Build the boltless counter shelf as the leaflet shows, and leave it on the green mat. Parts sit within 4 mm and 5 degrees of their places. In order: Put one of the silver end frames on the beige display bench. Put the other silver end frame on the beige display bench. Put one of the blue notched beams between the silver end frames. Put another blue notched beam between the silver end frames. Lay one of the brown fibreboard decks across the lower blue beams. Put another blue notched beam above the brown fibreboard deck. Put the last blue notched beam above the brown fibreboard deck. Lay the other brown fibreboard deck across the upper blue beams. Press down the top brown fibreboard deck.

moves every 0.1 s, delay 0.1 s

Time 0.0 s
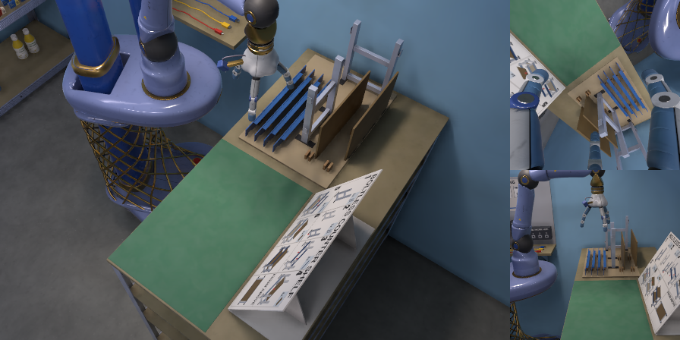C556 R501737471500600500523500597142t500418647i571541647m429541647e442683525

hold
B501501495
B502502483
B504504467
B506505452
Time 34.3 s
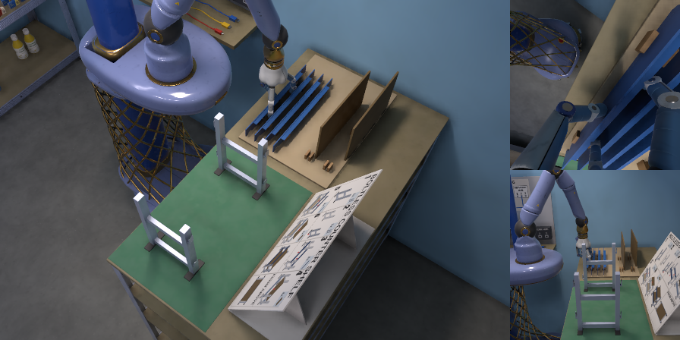C556 R514808529501600499581499441087t500511633i561536646m437538647e476673528

R500500500
hold
hold
hold
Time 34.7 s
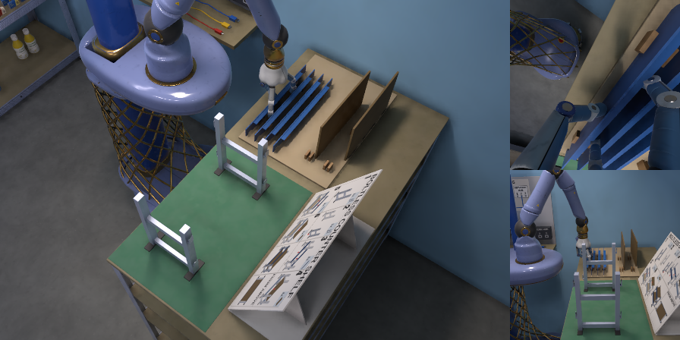C556 R514808529501600499581499441086t500511634i562535646m438537648e476673528

R500493500
R499485499
R496480496
R491477492
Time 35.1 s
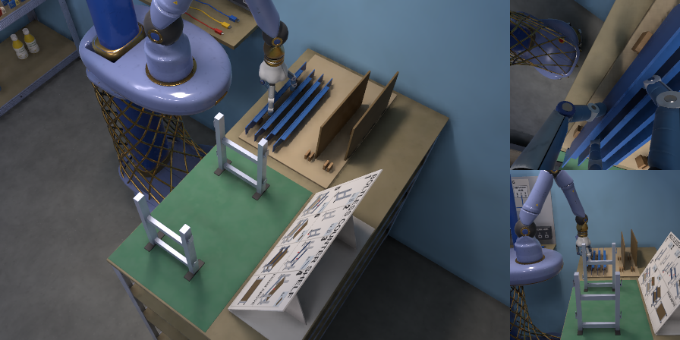C556 R514804529501600499581499441086t500511634i562535646m438536648e473672528

R481473484
R471470475501500501500
R464470469
R461471466
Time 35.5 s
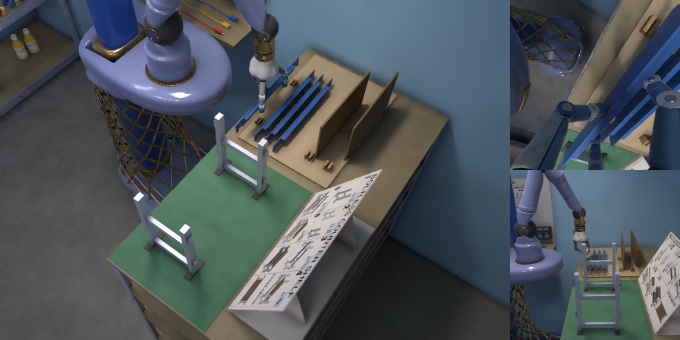C556 R504793521501600500581499441086t500511634i562534646m438536648e459666529

R459471466
R458472465500500502500
R458474465
R458477464
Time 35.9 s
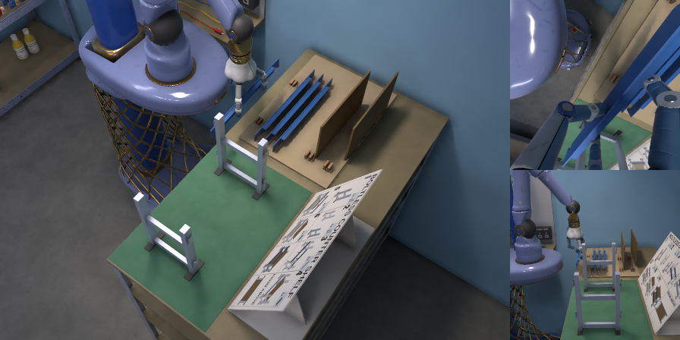C556 R487781507501600501581500441086t500510634i562534646m438536648e441661537

R456483463500500503500
R455488461
R457496458501501503500
R460502455501501503500
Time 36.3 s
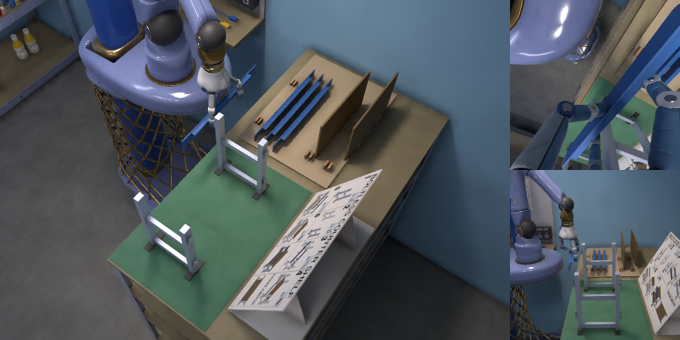C556 R469775492499600502581501441086t500510634i562534646m438536648e433661543

R464506452
R467507449500500502500
R470507447
R473507445499500502500
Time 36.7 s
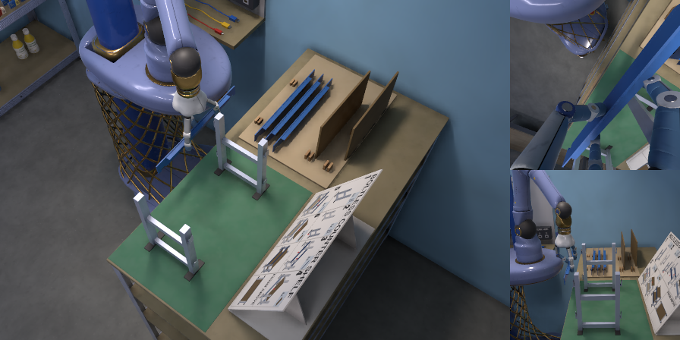C556 R454777473498600504581504441086t500510634i562534646m438536648e437661531

R476509446
R479511447
R486514453
R493515462499500501500
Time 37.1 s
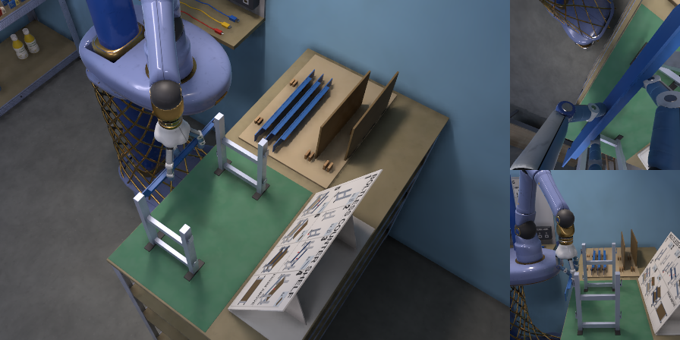C556 R445781451497600504580505441086t500510634i562534646m438536648e442666513

R500514474e503512474
R504511485
R503506493
hold
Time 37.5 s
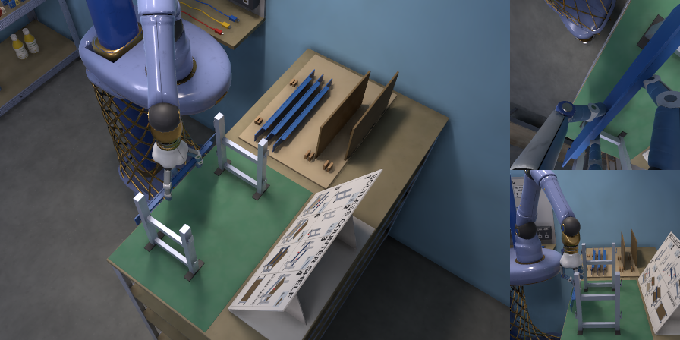C556 R445786441496600504580506441086t500510634i562534646m438536648e444671501

hold
hold
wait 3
R504503496499500500500
R507506493498500499500
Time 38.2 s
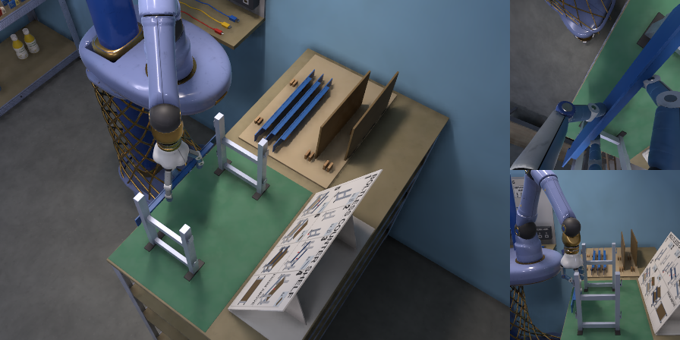C556 R445786441496600503580505441086t500510634i562534646m438536648e444671501

R507508493
R505509495499500500500
R503510497500500501500
R501510499
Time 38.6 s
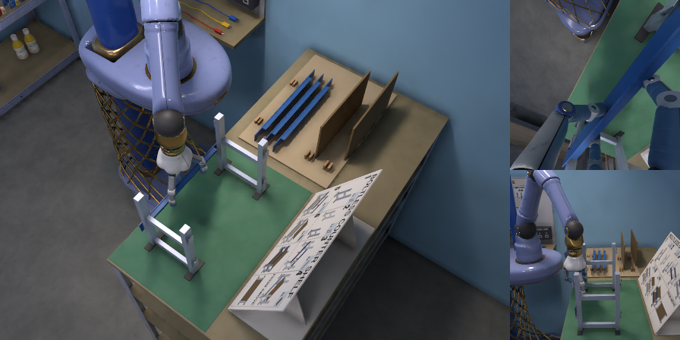C556 R448790438496600502580504441086t500510634i562534646m438536648e445673498

R500511500501500502500
R500510500
R500509500
R500507501500500500500
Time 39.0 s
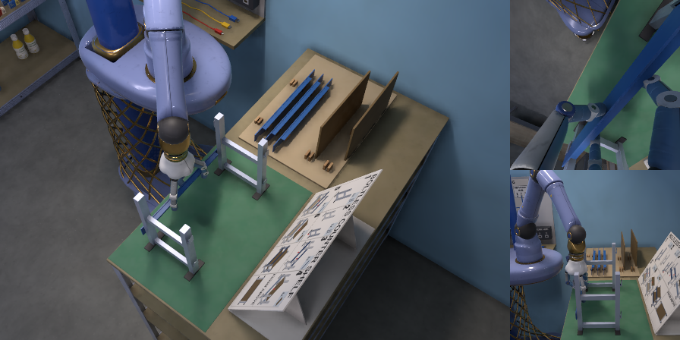C556 R448794438494600503580507441086t500510634i562534646m438536648e447676495

hold
R500501500
hold
hold
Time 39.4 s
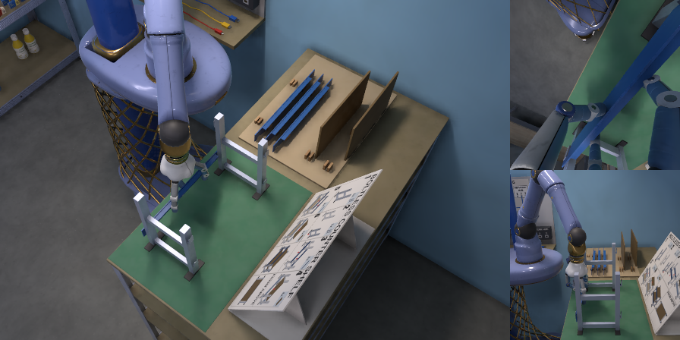C556 R448796438494600503580507441086t500510634i562534646m438536648e447676494

Rt500491507i504502500m496502500
Rt500475515i502501501m498501501
Rt500473515i501501502
Rt500478510i500500502m500500501
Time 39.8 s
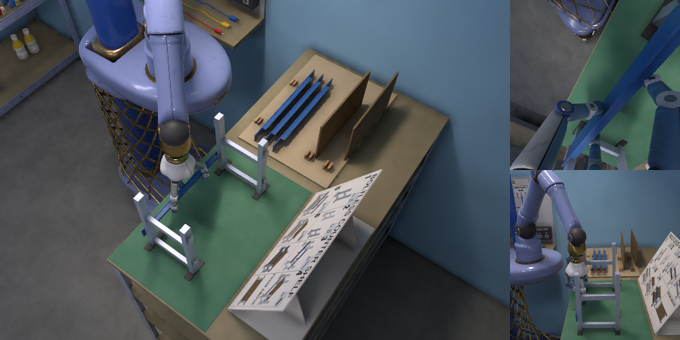C556 R448796438494600503580507441085t500502640i565536646m436538648e447676494

Rt500499501i501500502m498501501
Rt500508497i504501500m497501500
Rt500510496i507502498m496501499
Ri508502496
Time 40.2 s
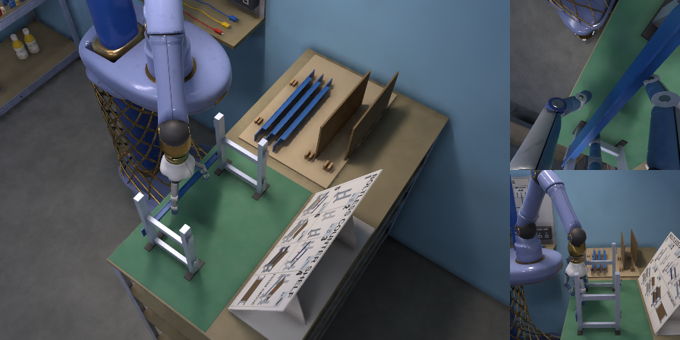C556 R448796438494600503580507441095t500488648i567537648m433540649e447676494

Ri507502496m498500498
Rt500501499i501500498m496501497
Ri497499501m496501497
Ri495499502m501499500
